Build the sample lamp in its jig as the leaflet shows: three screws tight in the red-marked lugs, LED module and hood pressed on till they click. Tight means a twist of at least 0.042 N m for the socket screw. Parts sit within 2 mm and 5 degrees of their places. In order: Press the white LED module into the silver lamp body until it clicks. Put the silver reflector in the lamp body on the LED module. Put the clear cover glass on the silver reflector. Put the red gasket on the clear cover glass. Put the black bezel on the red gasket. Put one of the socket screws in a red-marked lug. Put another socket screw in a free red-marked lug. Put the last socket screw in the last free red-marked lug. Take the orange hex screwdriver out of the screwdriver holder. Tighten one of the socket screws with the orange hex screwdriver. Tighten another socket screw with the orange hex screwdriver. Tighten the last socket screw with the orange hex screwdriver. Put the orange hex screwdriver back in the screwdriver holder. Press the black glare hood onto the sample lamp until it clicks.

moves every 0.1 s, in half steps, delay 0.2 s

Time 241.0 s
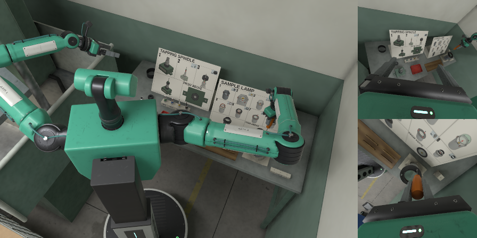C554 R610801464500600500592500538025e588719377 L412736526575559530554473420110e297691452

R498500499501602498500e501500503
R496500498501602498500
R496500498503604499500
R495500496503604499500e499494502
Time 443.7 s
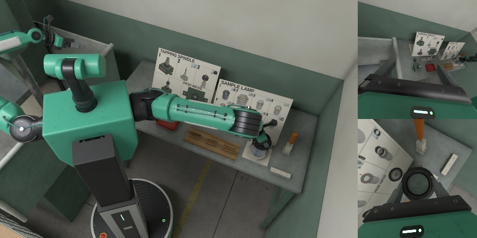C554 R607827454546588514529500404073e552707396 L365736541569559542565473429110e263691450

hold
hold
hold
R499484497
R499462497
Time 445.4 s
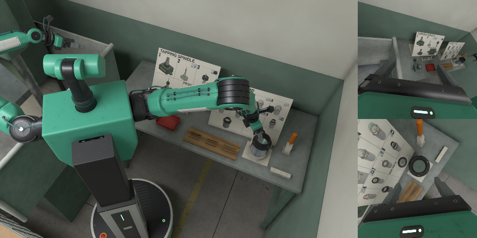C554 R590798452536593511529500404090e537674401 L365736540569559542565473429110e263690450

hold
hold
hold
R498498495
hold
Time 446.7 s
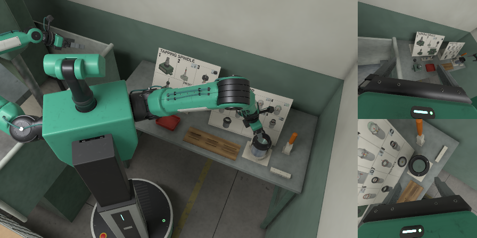C554 R590798452536593511529500404090e537674401 L365736541569559542565473429110e263690450

hold
hold
hold
hold
hold
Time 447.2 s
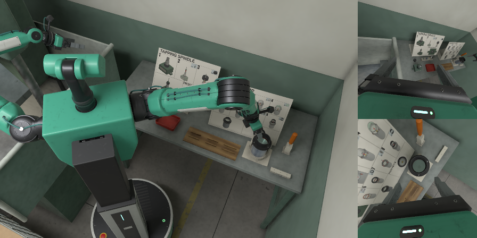C554 R590798452536593511529500404090e537674401 L365736541569559542565473429110e263690450

done
